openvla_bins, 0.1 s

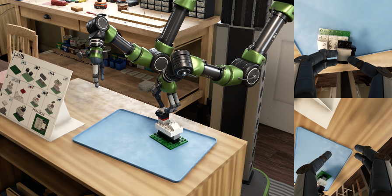R -213 -78 1667, 1 90 43, 5 -43 90, 58, tips 0 -38 145, 12 37 146, -12 37 146. L 71 46 1520, -4 88 46, -64 -38 67, 21, tips 0 19 129, 12 -19 130, -12 -19 130. Base. Camera 827, -1 -90 -43

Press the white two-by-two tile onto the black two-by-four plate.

128 128 128 128 128 128 118 128 128 128 128 128 128 128 128 128 129 131 130 128 128 128 13 128 128 128 128 128 128 128 128 128 128 128 128
